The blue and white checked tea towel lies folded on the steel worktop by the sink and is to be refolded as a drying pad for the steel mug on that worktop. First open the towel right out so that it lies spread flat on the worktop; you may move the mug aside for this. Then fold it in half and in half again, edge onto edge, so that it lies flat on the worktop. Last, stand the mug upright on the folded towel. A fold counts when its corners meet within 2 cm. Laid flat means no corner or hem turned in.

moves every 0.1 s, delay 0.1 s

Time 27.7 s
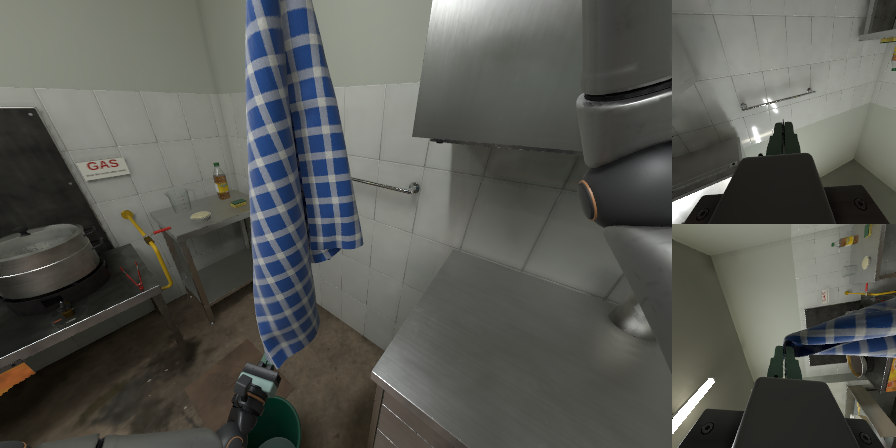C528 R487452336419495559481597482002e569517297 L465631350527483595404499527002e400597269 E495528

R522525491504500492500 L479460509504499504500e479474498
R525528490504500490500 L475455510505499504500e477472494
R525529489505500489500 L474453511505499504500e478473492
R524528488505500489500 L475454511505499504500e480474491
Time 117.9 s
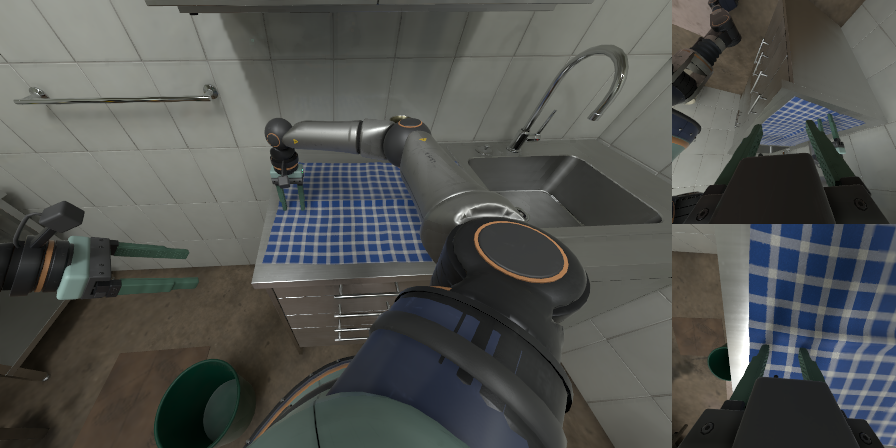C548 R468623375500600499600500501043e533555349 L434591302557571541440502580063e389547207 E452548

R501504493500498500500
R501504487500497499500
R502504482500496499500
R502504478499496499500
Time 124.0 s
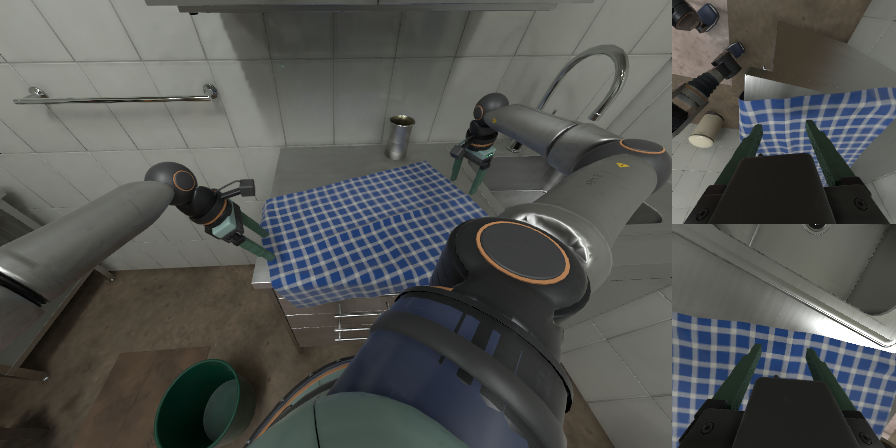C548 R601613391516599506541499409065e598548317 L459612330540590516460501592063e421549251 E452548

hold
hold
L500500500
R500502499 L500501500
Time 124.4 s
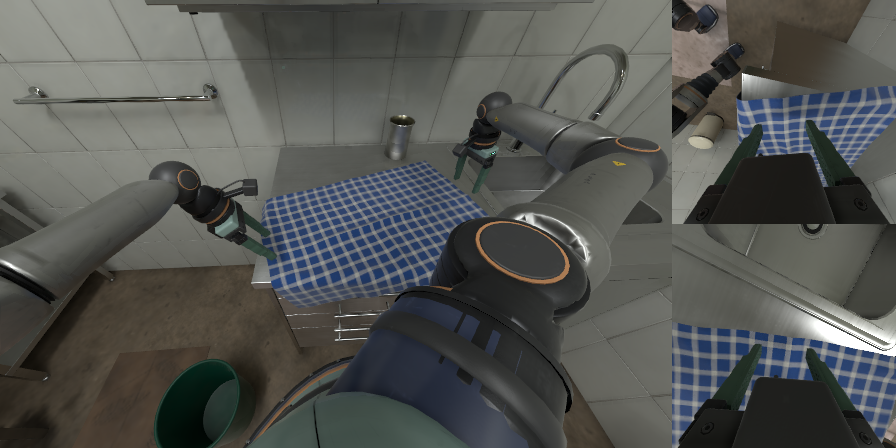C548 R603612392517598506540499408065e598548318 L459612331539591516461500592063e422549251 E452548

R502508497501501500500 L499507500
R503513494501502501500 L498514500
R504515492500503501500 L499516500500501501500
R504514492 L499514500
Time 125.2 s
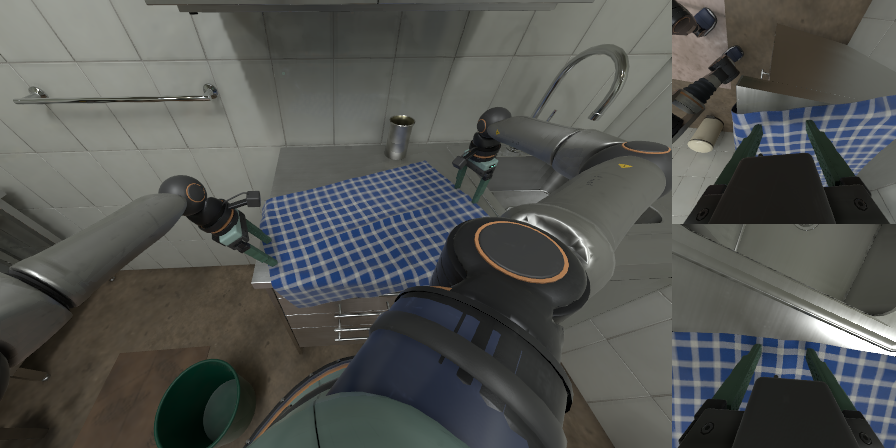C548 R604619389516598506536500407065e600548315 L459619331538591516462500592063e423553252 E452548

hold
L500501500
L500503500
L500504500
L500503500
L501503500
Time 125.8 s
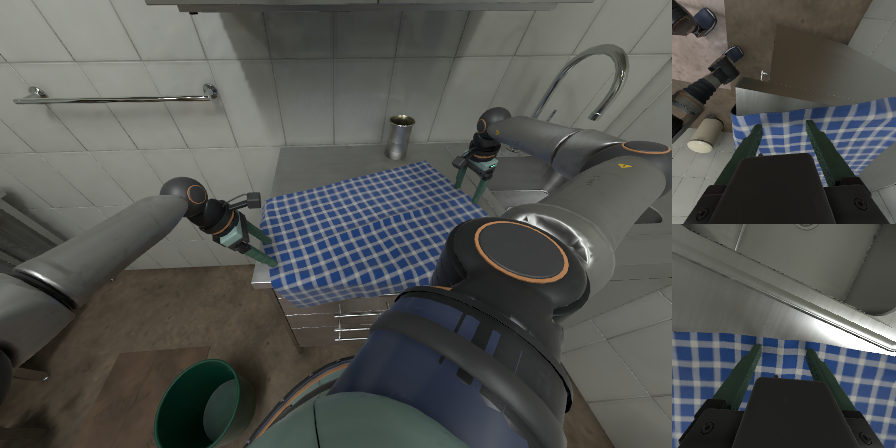C548 R604619389516598506536500407065e600548315 L458620331538591516462500592063e423554252 E452548

L501503500
L500504500
L500504500
L500503500
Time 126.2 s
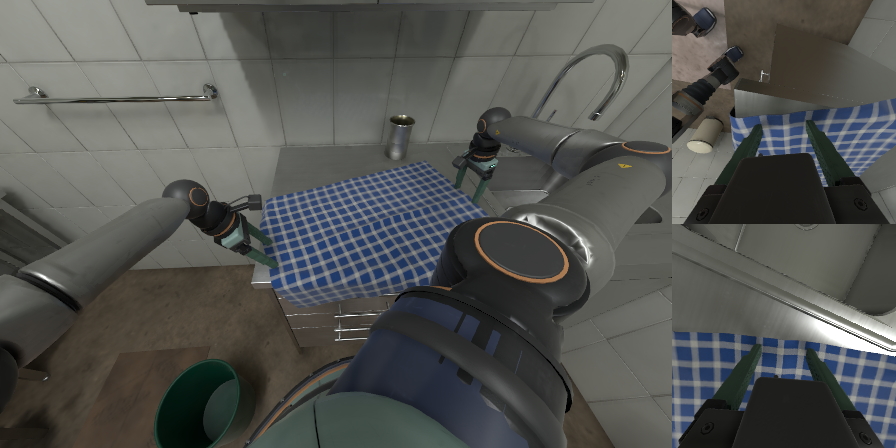C548 R604619389516598506536500407065e600548315 L459621331538591516462500592063e423555252 E452548

L500503500
L500503500
L500503500
L500500500
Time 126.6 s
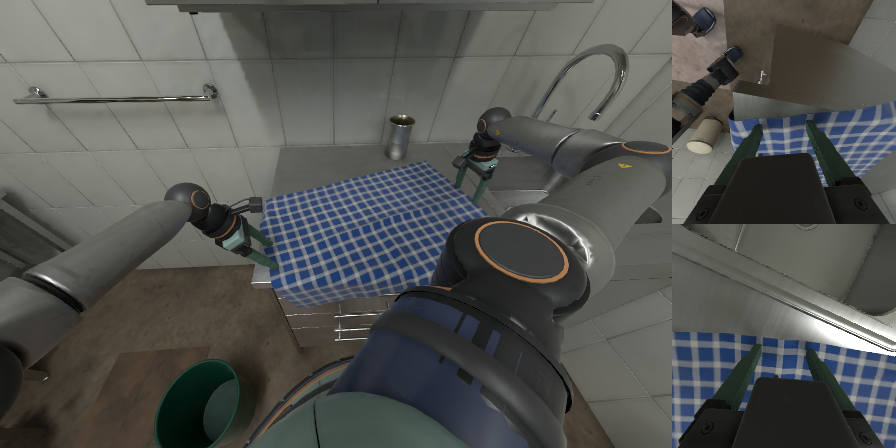C548 R604619389516598506536500407065e600548315 L459623331538591516462500592063e424556252 E452548

hold
hold
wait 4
R500501500
R500503500
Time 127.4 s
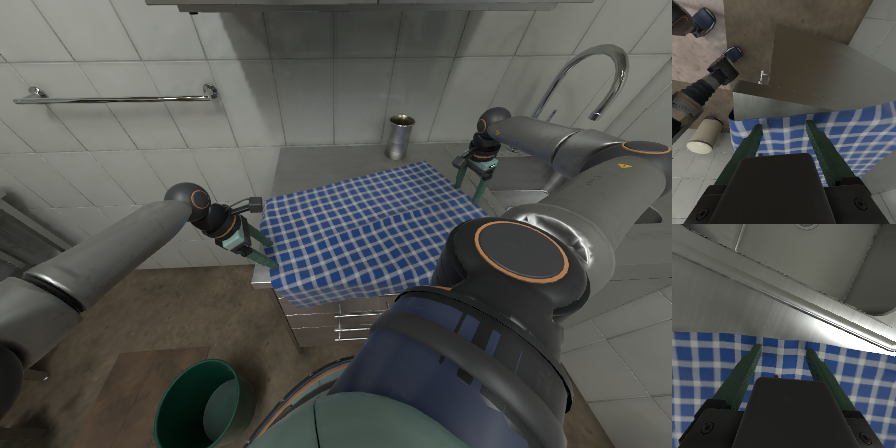C548 R604619389516598506536500407065e600548315 L459623331538591516462500592063e424556252 E452548

R500504500
R500504500
R500504500
R500503500
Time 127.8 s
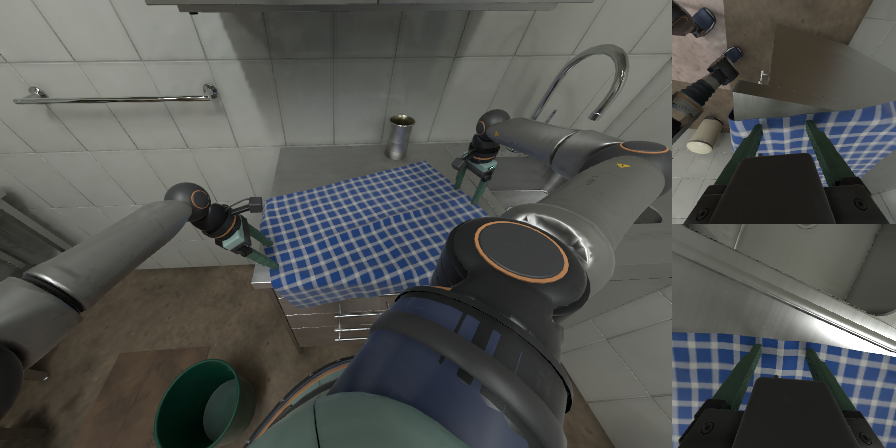C548 R604621389516598506536500407065e600548316 L459623331538591516462500592063e424556252 E452548

R500503500
R500504500
R500504500
R500500500500500500497
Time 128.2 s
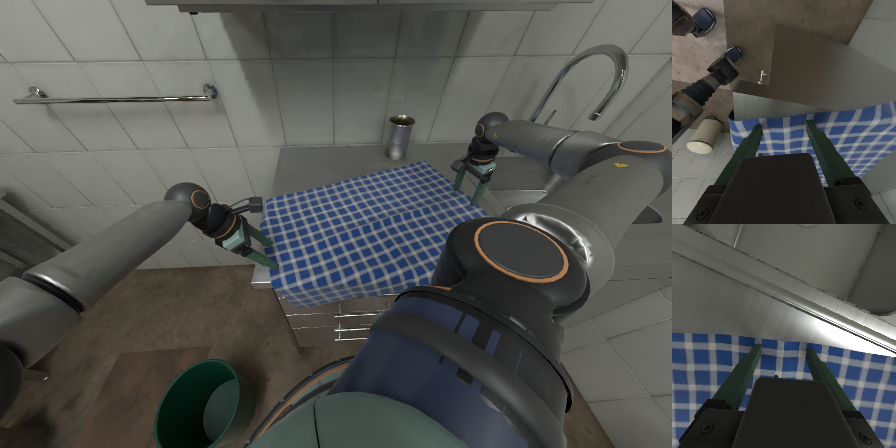C548 R605622389516598506536500407065e600548316 L459623331538591516462500592063e424556252 E452548

R500500500500500500509
hold
hold
hold
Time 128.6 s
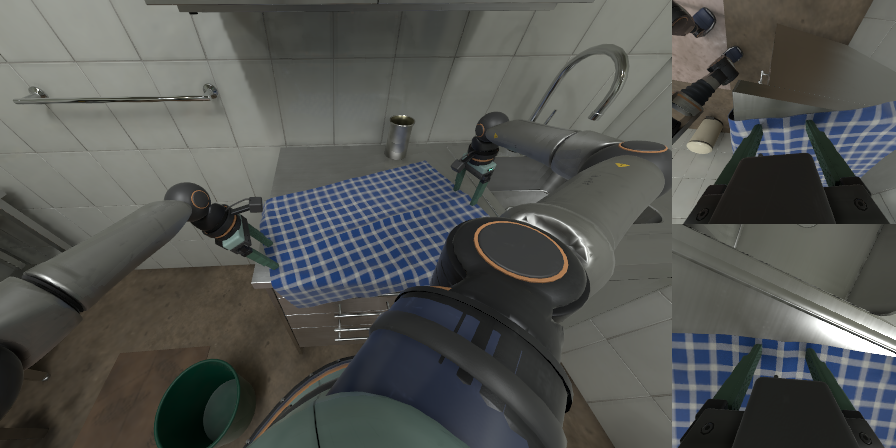C548 R605622389516598507536500407064e600548316 L459623331538591516462500592063e424556252 E452548

hold
hold
R500501500 L501502500
R500502500 L501503501
L501503500
L501504500
R500503501
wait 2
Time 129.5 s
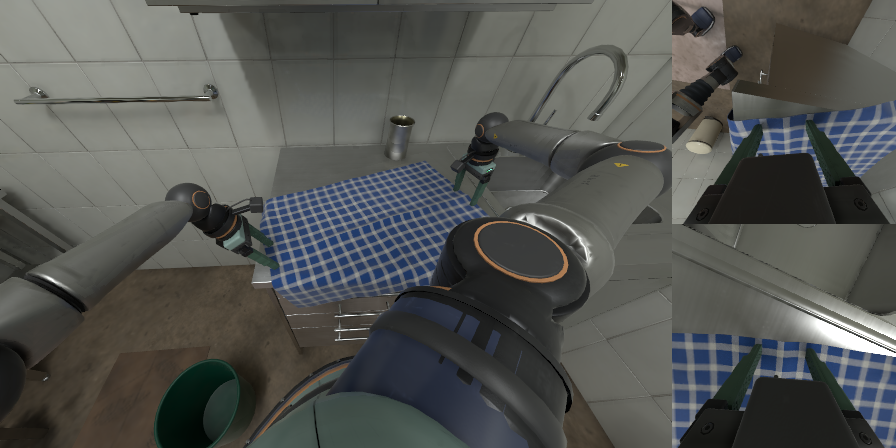C548 R605622389516598507536500407064e600548316 L459623331538591517462499592063e424556252 E452548

R500503500499500500500
hold
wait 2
R500503500499500500490 L501503500500500500490
L501504500500500500490
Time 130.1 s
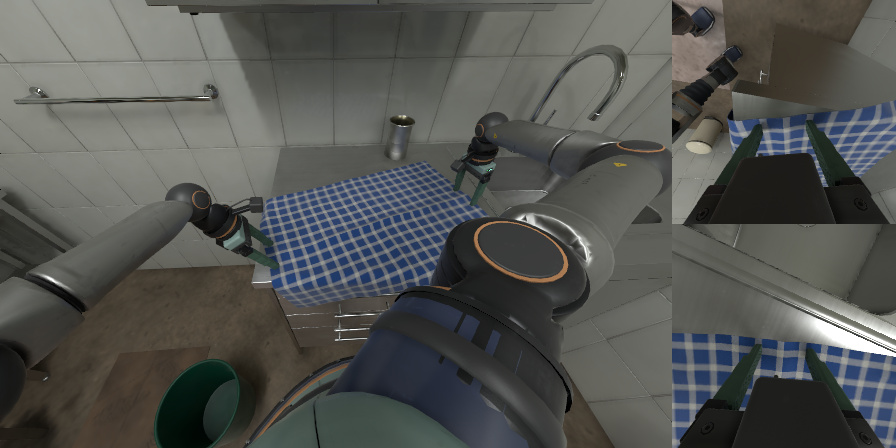C548 R605622389516598506536500407064e599548316 L459623331538591517462499592063e424556252 E452548

hold
R501503500
R501503500499500499490 L500503500499500501490
L500504500499500501490
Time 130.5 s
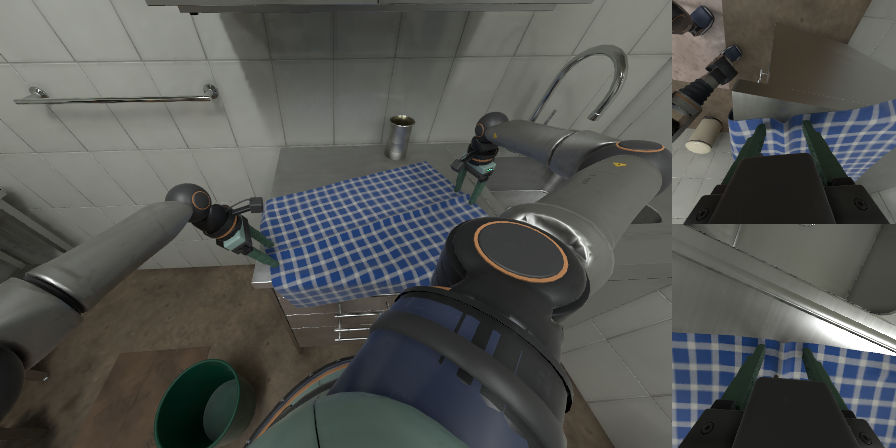C548 R604622389516599506536500407054e599548316 L459623331539591517461499592054e424556252 E452548

hold
L500504500500500500500
R501503500499500500490 L500504500500500500490
R501503500499500500490 L500504500500500500490
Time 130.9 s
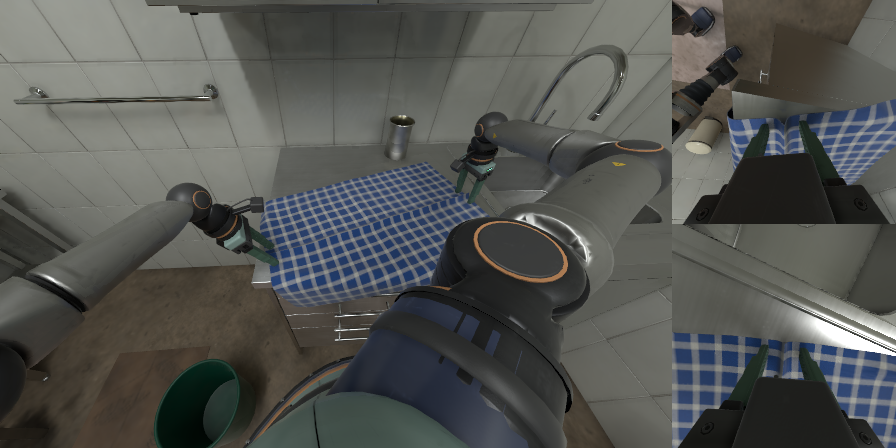C548 R604622389516598506536500407045e599548317 L459623331538591517461499592044e424556252 E452548

L500504500499500500490
hold
hold
hold
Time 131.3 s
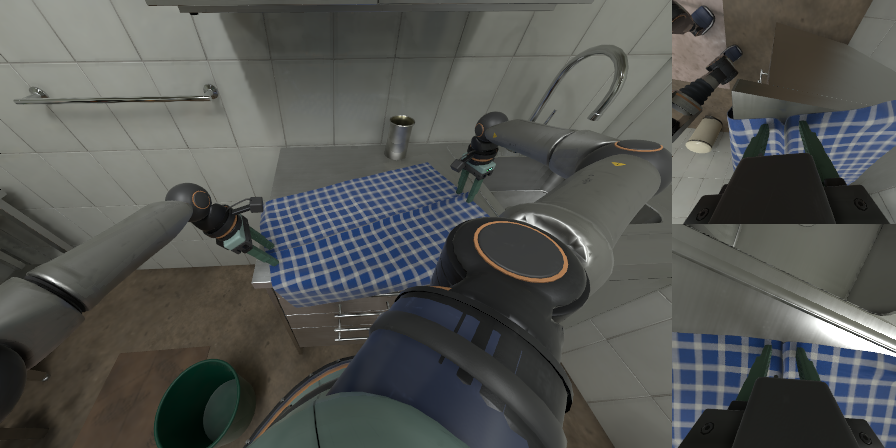C548 R604622389516599506536500407035e599548317 L459623331539591517461500592044e424556252 E452548

hold
L501504500500500501503
R500503500500500499490 L501504500500500501492
R500503500500500499490 L500504500499500500490
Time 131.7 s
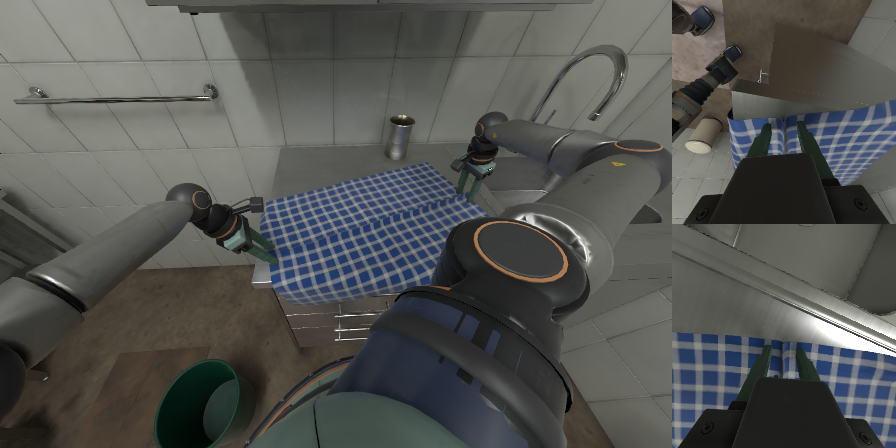C548 R604622389516599506536500407035e599548317 L459623331538591517461499592037e424556252 E452548

R501503500499500500490
hold
R501503500499500500491 L500504500500500500490
L500504500500500500490
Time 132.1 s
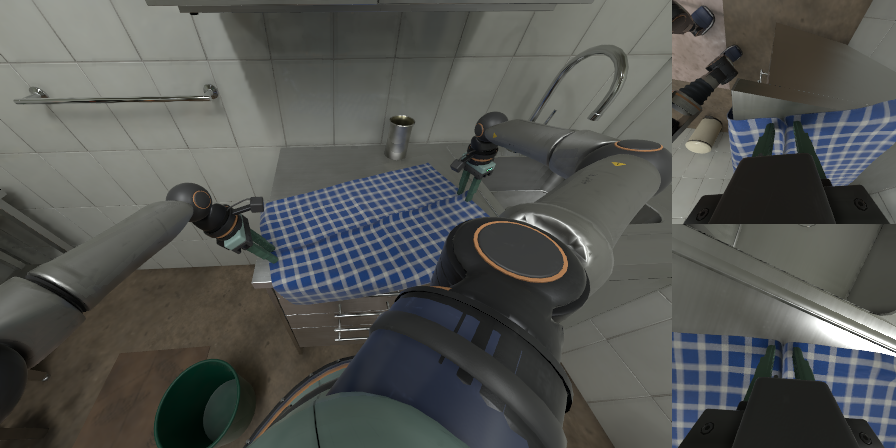C548 R604622389516599506536500407025e599548317 L459623331539591517461500592027e424556252 E452548

hold
hold
R501503500500500499492 L500504499499500501491
hold
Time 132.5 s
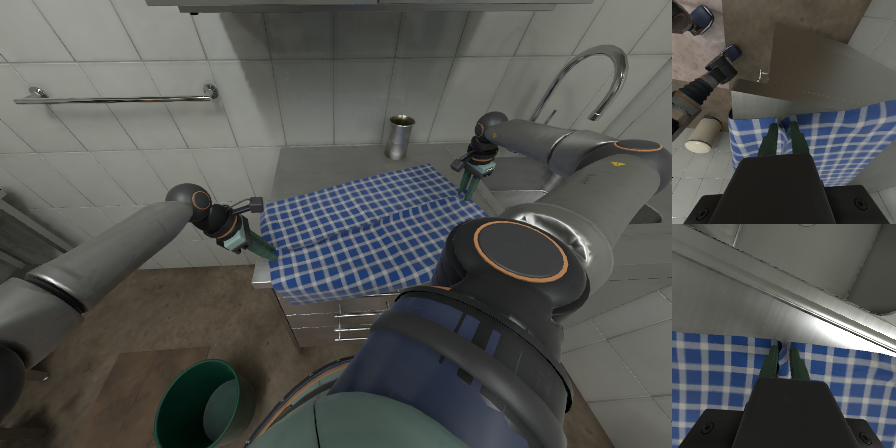C548 R604622389516599506536499407016e599548317 L459623331539591517461499592017e424556252 E452548

hold
L500505500
R501503500499500500495 L500504500500501500495
hold
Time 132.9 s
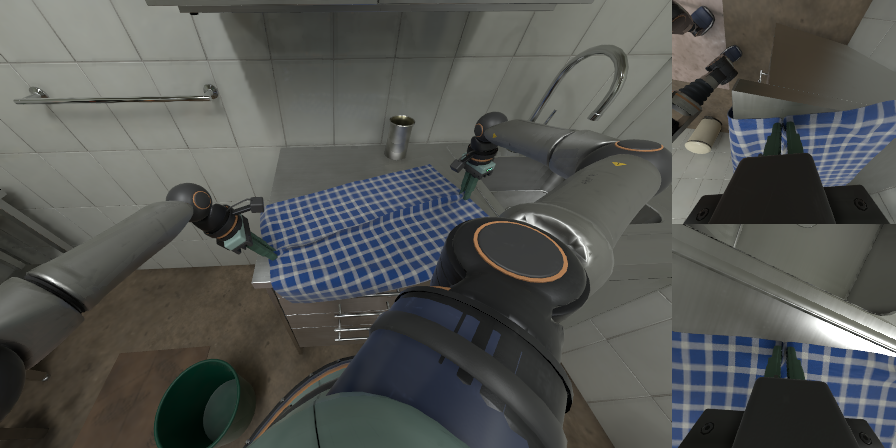C548 R604622389517598506536500407007e599548317 L459623331538591517461499592007e424556252 E452548

hold
hold
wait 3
R501493495503499503500 L500494498
R502481491506499507500 L499482495500500501500
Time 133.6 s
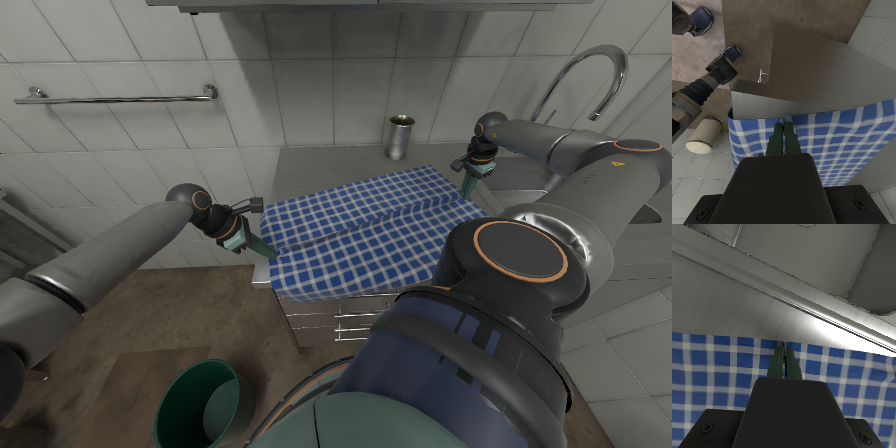C548 R604622389516598506536499407003e599548317 L459623331539591517462499592003e424556252 E452548

R503469487509498511500 L498468493502500501500
R503462484510497514500 L497461491503500500500
R503460484511498514500e515506459 L498459491502500500500
R503459483511498514500 L498459491502500500500
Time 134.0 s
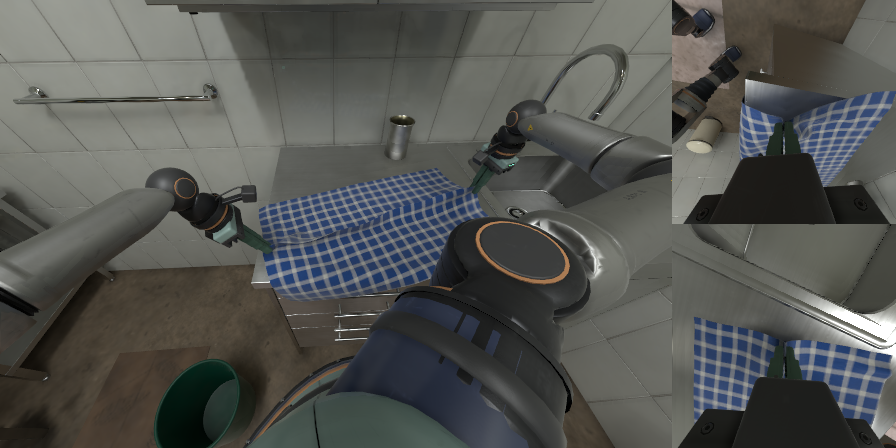C548 R606610384501598518538516409003e607547302 L459610328538591519462496592003e418549248 E452548

R504462481511497515500 L498460488502501500500e488476488
R504461479510498514500 L498460485502501501500e488474485
R503463477504500507500 L499462483502502502500e490475485
R503466474496503499500 L500465481502503504500
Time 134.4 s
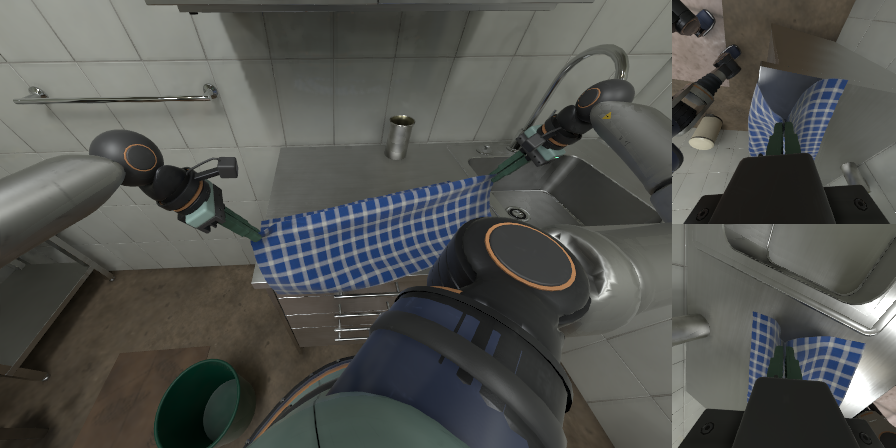C548 R607592375479592534534539415003e611551286 L458592323537590522462493592003e412538243 E452548

R503467471489505492500 L500467478501504505500
R504469469485507488500 L500470476501505506500
R505471467483507486500 L500471474501506507500
R504473465483507486500 L501472472501506507500
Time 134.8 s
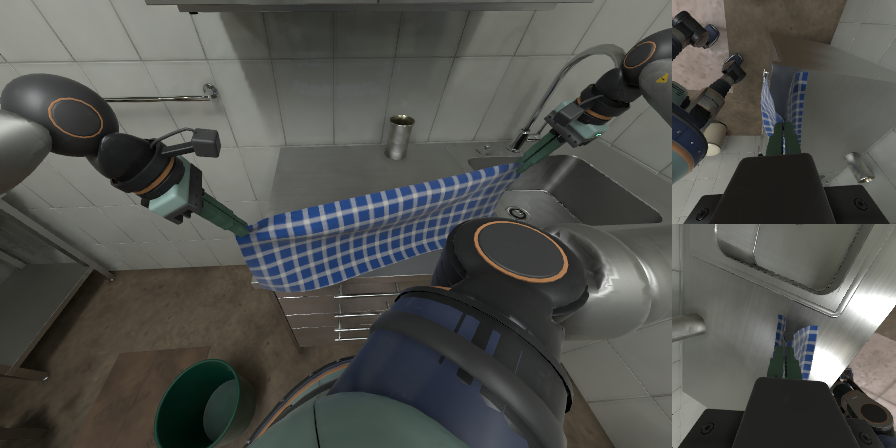C548 R609577363490597523531525408003e611540281 L458577314532592523468488594003e409527236 E452548

R504474466484507487500 L501473472501505507500
R504475468484507488500 L501474474501505506500e498478482
R503481475488505490500 L500481480501504505500
R502487483492503493500 L500487486
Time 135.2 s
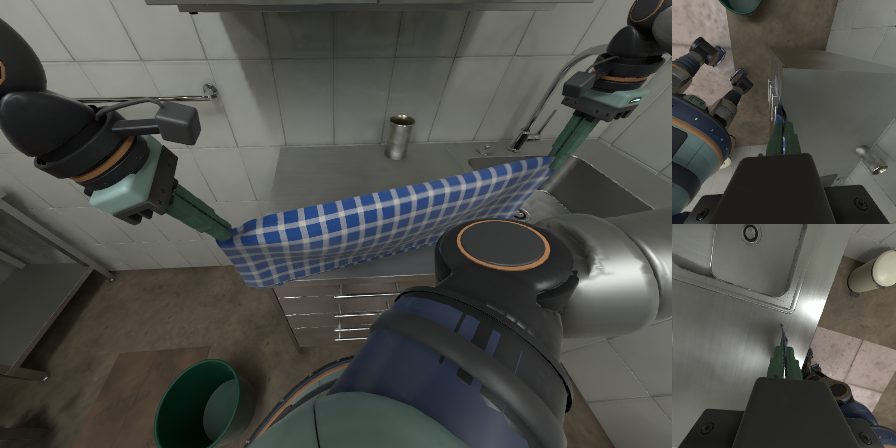C548 R610565348511599499524496403003e607526281 L459565302524594523477483596003e407518228 E452548

R502493492496502497500 L500494494500501502500
R501498498 L500498499
hold
L500500500
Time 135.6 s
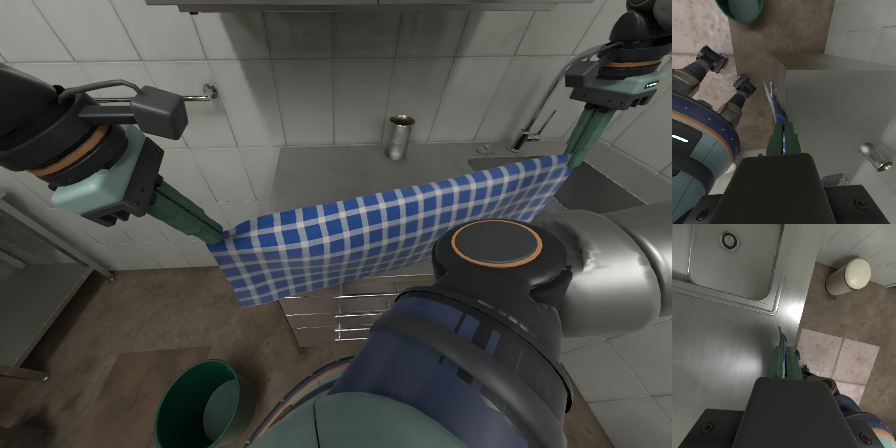C548 R611561343517598491520487403003e606522280 L459562298521595523480482596003e408515226 E452548

hold
hold
hold
hold
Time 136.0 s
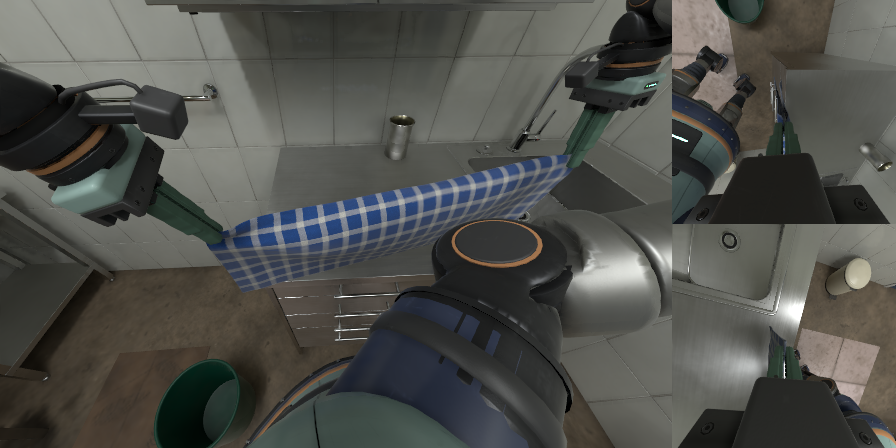C548 R611561343517598491520488403003e606522280 L459562298522595523480482596003e408515226 E452548

hold
hold
hold
hold
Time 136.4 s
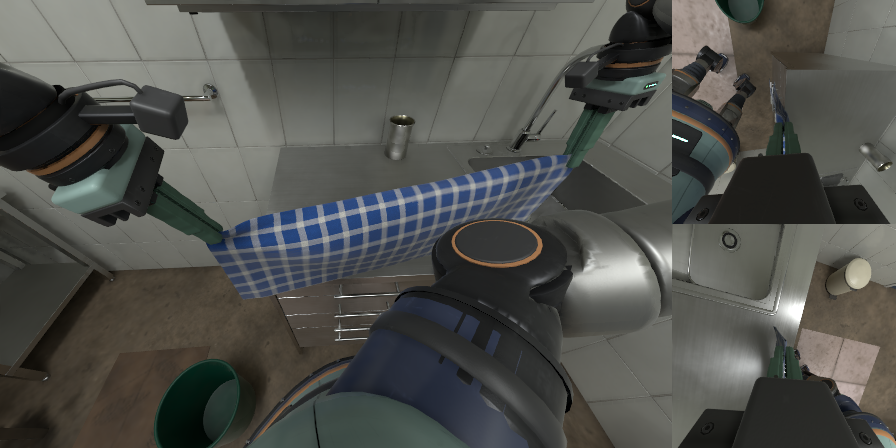C548 R611561343517598491520488403003e606522280 L459562298522595523480482596003e408515226 E452548

hold
hold
R500500500
hold
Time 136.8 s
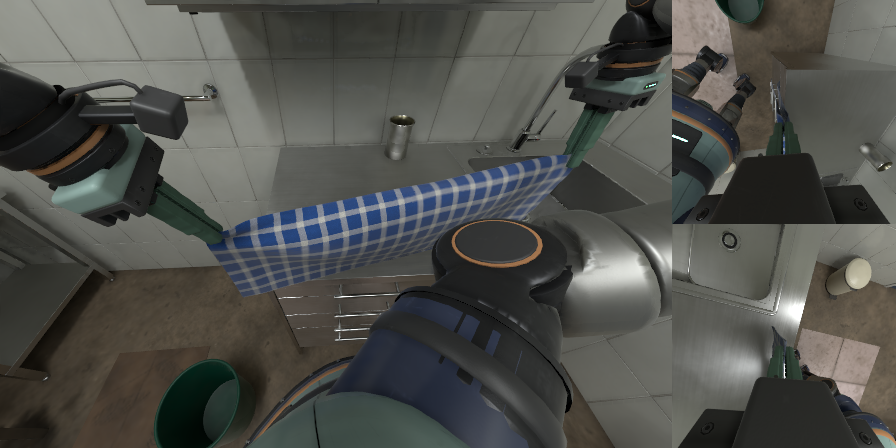C548 R611561343517598491520488403003e606522280 L459562298522595523480482596003e407515226 E452548

hold
hold
hold
hold
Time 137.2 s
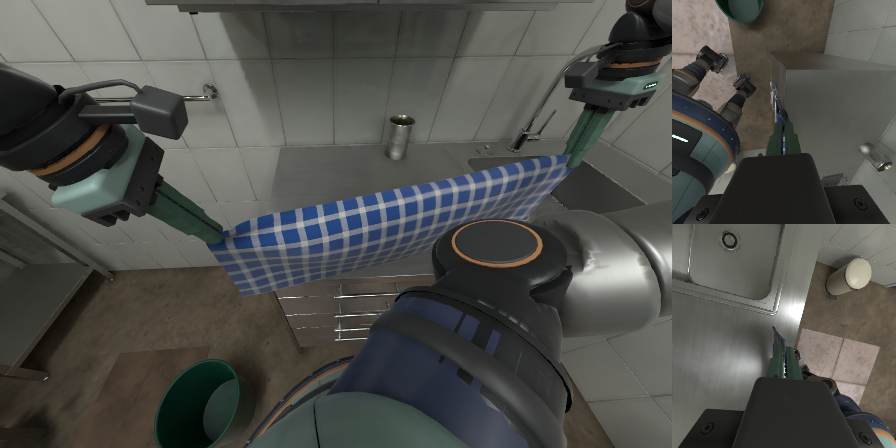C548 R611561343517598491520488403003e606522280 L459562298522595523480482596003e407515226 E452548

hold
hold
hold
hold
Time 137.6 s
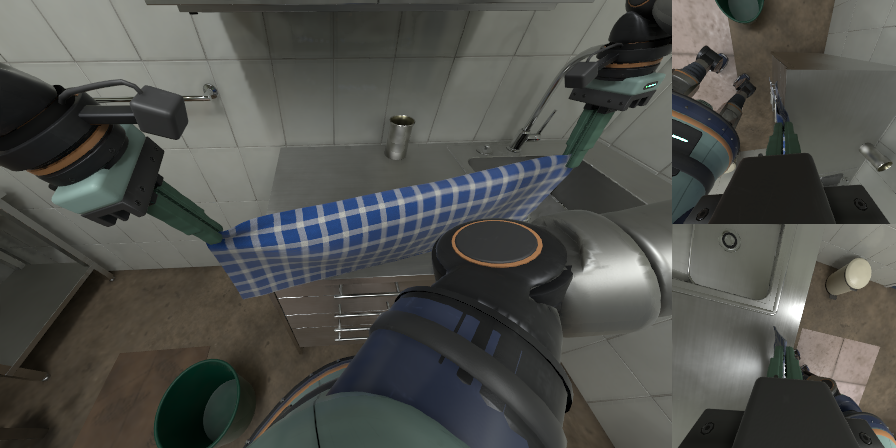C548 R611561343517598491520488403003e606522280 L459562298522595523480482596003e407515226 E452548

hold
hold
hold
hold
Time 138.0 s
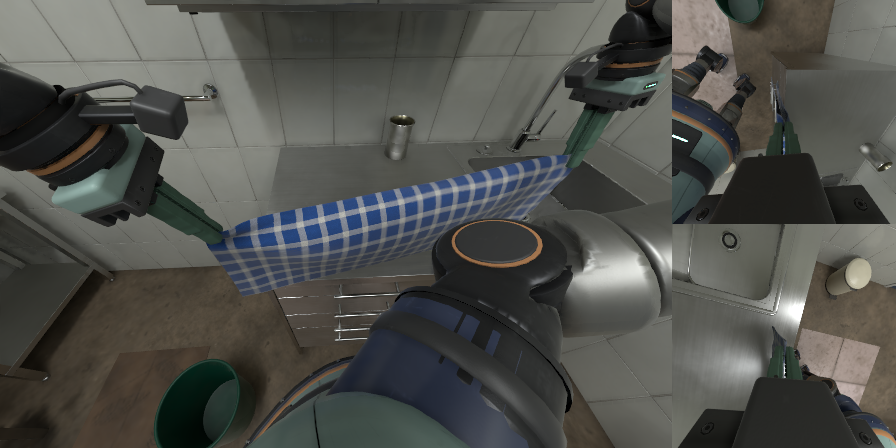C548 R611561343517598491520488403003e606522280 L459562298522595523480482596003e407515226 E452548

hold
hold
hold
hold
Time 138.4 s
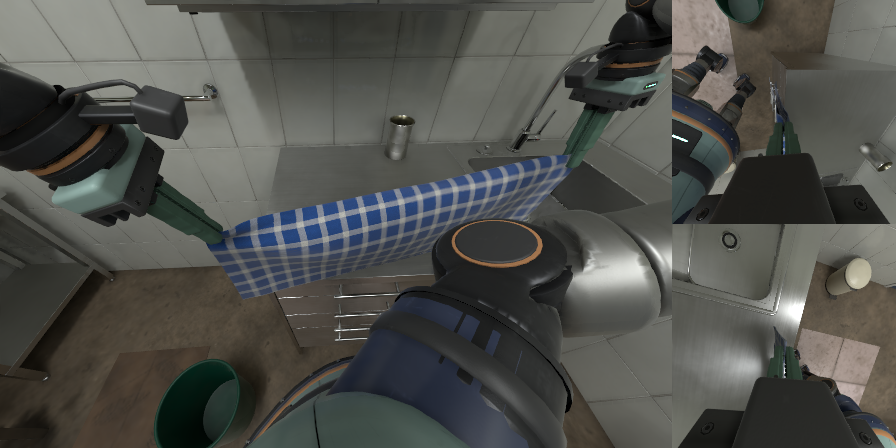C548 R611561343517598491520488403003e606522280 L459562298522595523480482596003e407515226 E452548

hold
hold
R499514505500502497500 L499514504500505503500
R499528511501504495500 L499527510501510506500
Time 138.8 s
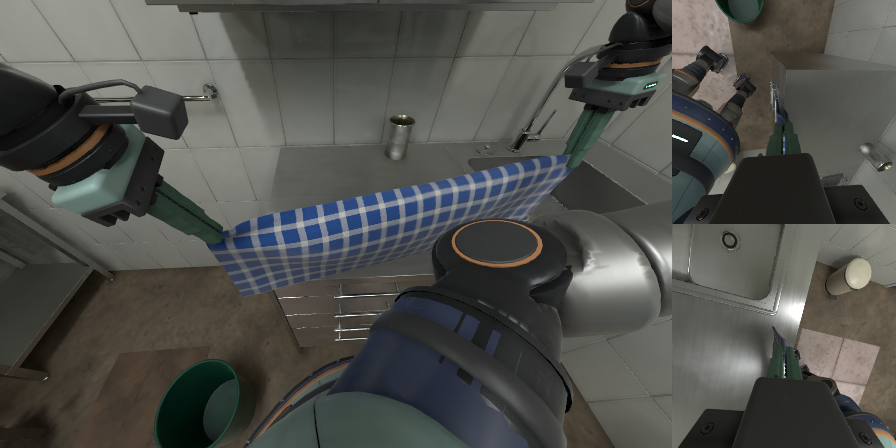C548 R611561343517598491520488403003e606522280 L459562298522595523480482596003e407515226 E452548

R497532523503503496500 L498531521502511507500
R496527533506500499500 L497526529503510507500
R496522540509496502500 L497522535504508507500
R496517543511493504500e502516518 L497517538505505506500
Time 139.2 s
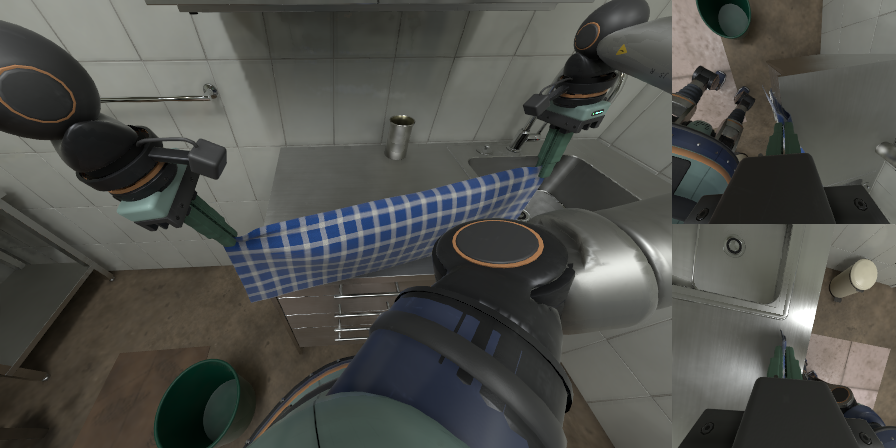C548 R609574353521598495516491402003e606525286 L458574306516596522497478598003e410520234 E452548

R495516544510494504500e501518520 L497516538506503504500
R494518544507495504500 L497517538508501502500
R494520542504496502500 L497519536509499500500
R494522541502497501500 L497520534510498497500
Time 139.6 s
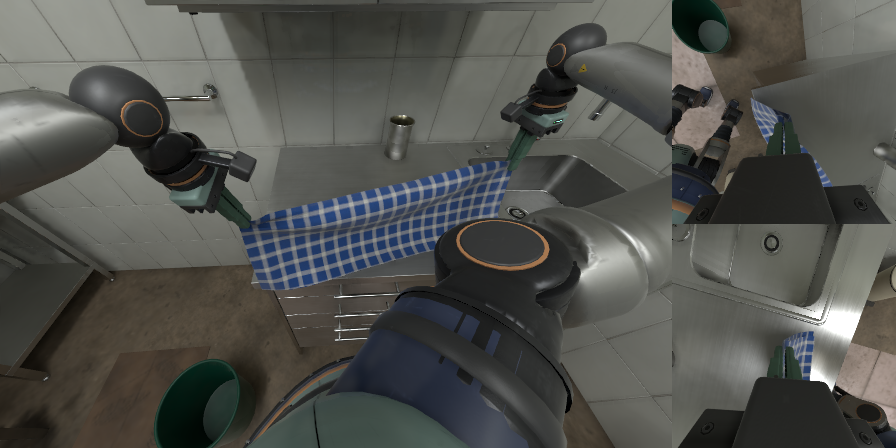C548 R607582372515598509525505403003e606532297 L456582323511595529504470595003e417526243 E452548

R495523540 L497521533511498496500e501518507
R495524540500498500500 L497523533510498496500e503518507
R494525539500498500500 L497523532510498496500
R494525539501498501500 L497523532510497495500
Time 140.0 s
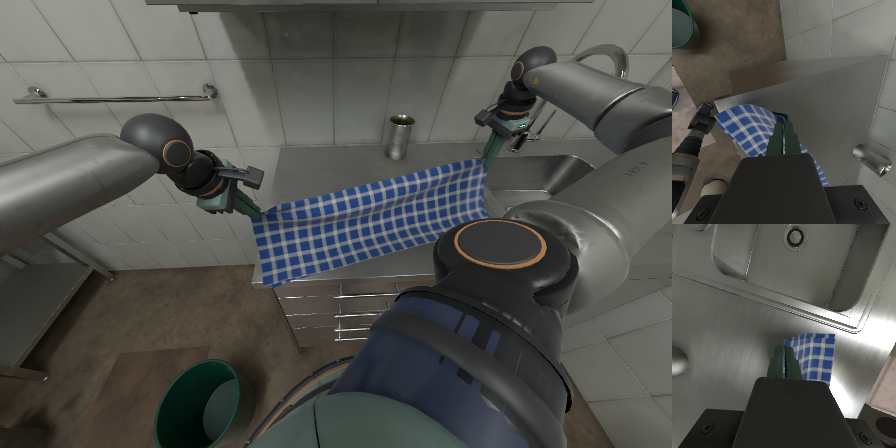C548 R605592390513599510528506404003e600537313 L455591338514589543500457590003e419534247 E452548

R495523535505499501500 L497521529511495493500
R495521532508499500500 L497519526512493491500
R496519530510499500500 L497518524512493489500
R495520530510499501500 L497519524512492488500
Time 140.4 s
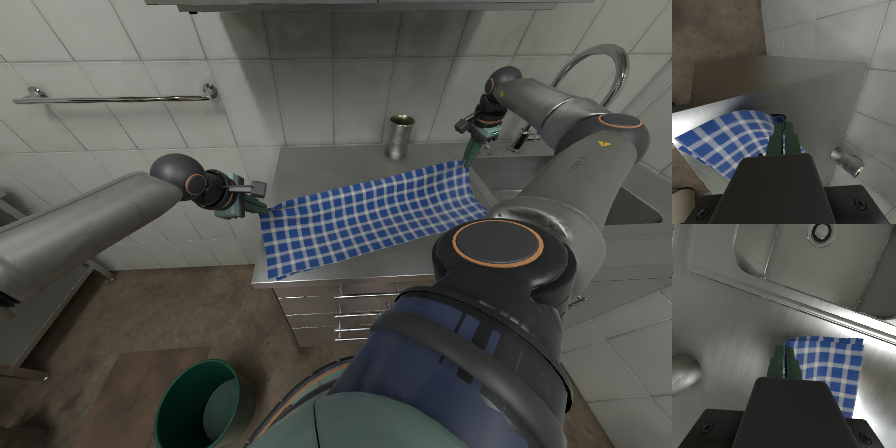C548 R602603406512598516530512405003e592543325 L454601351519579558489443581003e419545249 E452548

R495521529510499501500 L497519525512492489500
R496521529509499500500 L498519525512492489500
R496521530509499500500 L498519525512492489500
R495520529509499501500 L498518524512493489500
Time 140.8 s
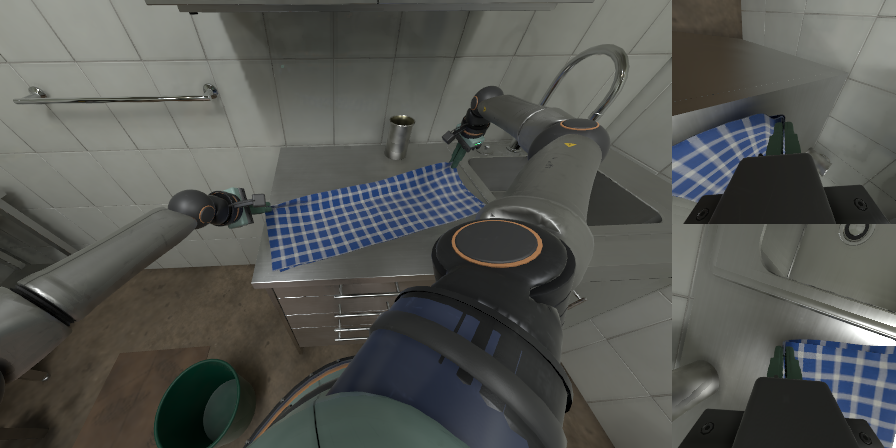C548 R600612419510595530531525408003e587548330 L452610362524564573470433568003e421558250 E452548

R497516524508499501500 L498515520510494491500
R498512518506499500500 L498512515508495494500
R499507510504500500500 L499506508504497497500
R499502503
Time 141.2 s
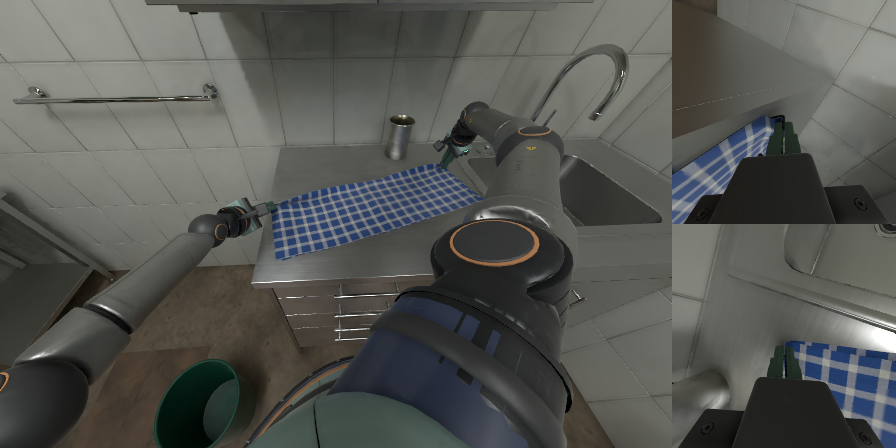C548 R598619429509591540532536412003e580553336 L452617370524549584455429554003e428571251 E452548

R500500499500500500500
L500500500500500500500
hold
R500500500
hold
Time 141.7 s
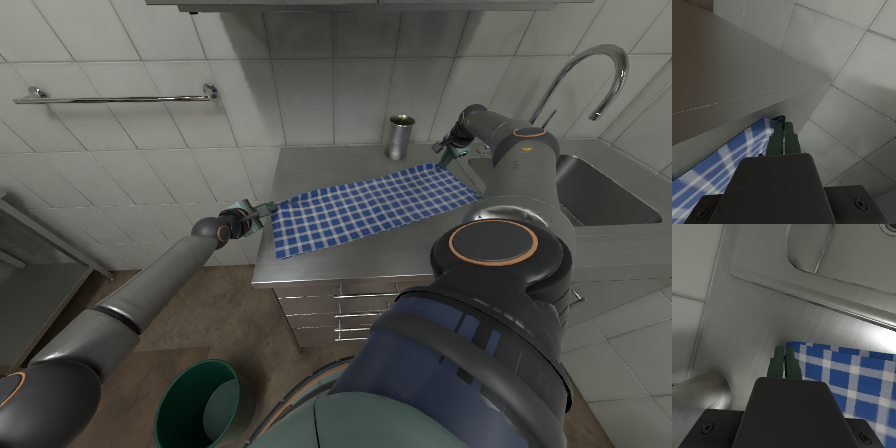C548 R598620430509590542532537413003e580553336 L452617371524548585454429553003e429572251 E452548

R500497498 L501497498499501500500
R502488492502500501500 L502488493497502501500e487482498
R505477484503500502500 L504479486494503503500
R508469478504499503500 L506472480490504505500
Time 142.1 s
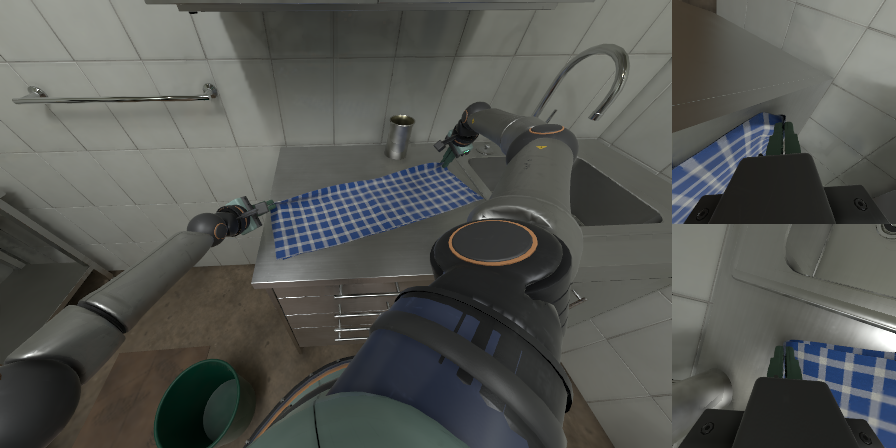C548 R599616428509590543532539413003e583551333 L452613368525550583456430556003e426568251 E452548

R508465476504499503500e530477465 L507469477489504505500
R508463475504500503500e527481464 L507467476489504505500
R509463474504500503500 L508466475488505505500
R509465473504500503500 L508467475488505505500
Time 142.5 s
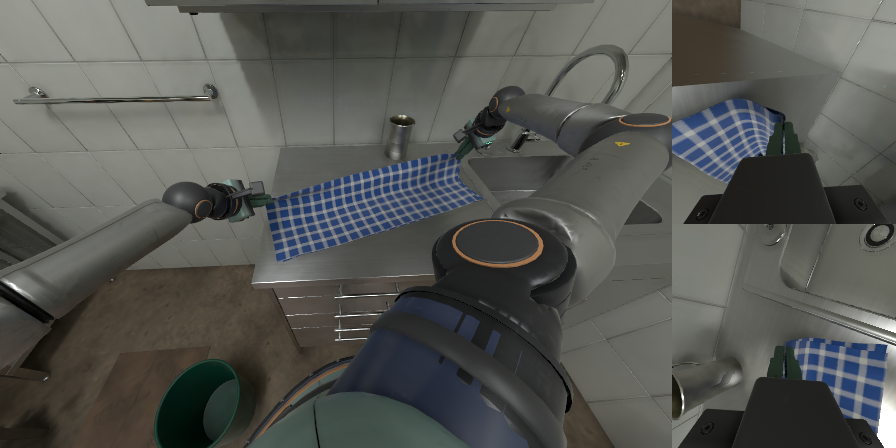C548 R603601417505587549530545416003e597541319 L455600359525565572464437569003e419552249 E452548

R509465472503500503500 L507467475489505504500
R508466471500500502500 L507469475489504504500
R509468470496501500500 L507470474489502503500
R510470468491503498500 L507471473490501502500e500472493
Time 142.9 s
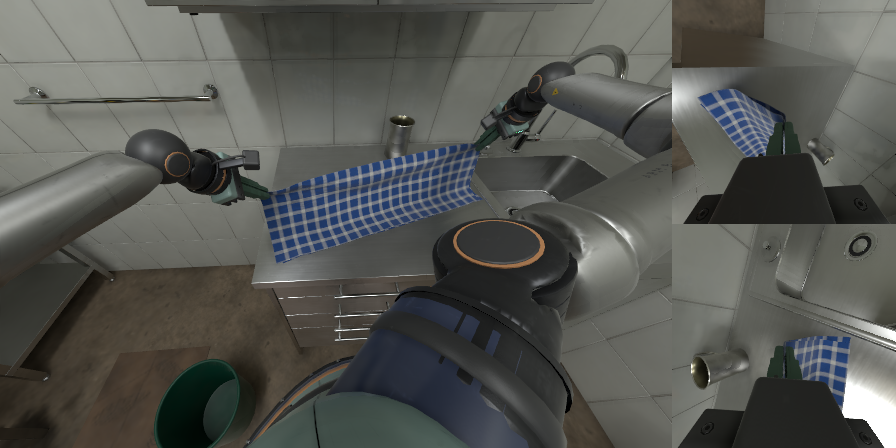C548 R607585404503586551529548417003e604533304 L458585348524578558472448581003e417540247 E452548

R509471467487504497500 L506472472491500502500
R509471466485504496500 L506472471491499502500
R509473466486504497500 L506474471491499502500
R509475466486504497500 L506474472491499502500
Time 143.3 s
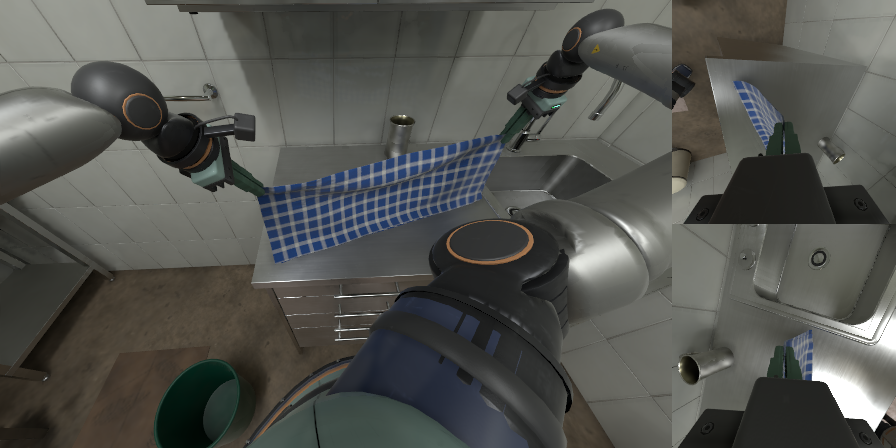C548 R611572390509594534526531408003e603525299 L461573336522585548473459587003e417528244 E452548

R509476468487504497500 L505476474491500501500
R507482476490503497500 L504482480493500501500
R504489485494502498500 L502489488
R502496494 L502496495498500500500
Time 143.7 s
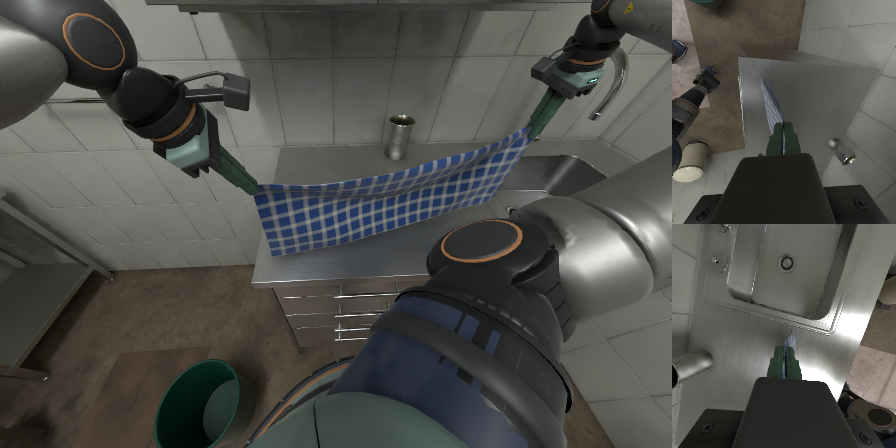C548 R614563378514597518522514404003e601518297 L464563326520590538473468591003e418520241 E452548

R501499498
hold
hold
hold
